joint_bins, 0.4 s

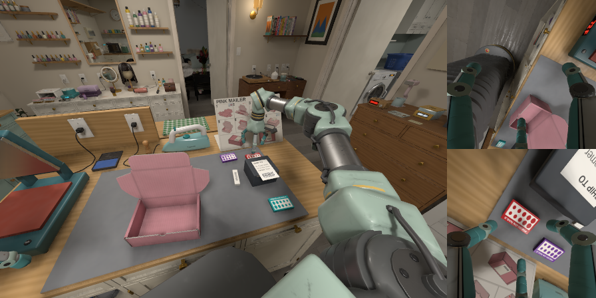R joints 99 51 -108 56 -111 102 70, 571 -495 959, -1 1 -100, 15 99 1, 94, tips 0 -54 147, 48 27 146, -49 28 147. L joints 145 60 -124 130 -94 106 67, 333 291 1108, 0 0 -100, 77 64 0, 142, tips 0 82 147, 71 -41 147, -71 -41 147. Torso joints 363. Base. Head -30 37. Camera 102 -44 1412, 69 -40 -61, -50 -87 0

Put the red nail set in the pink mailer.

122 132 130 131 128 122 141 147 128 132 128 122 124 128 135 125 128 128 128 128 128 128 128 128 255 128 128 128 128 128 128 128 128 128 128 128 128 128 128 128
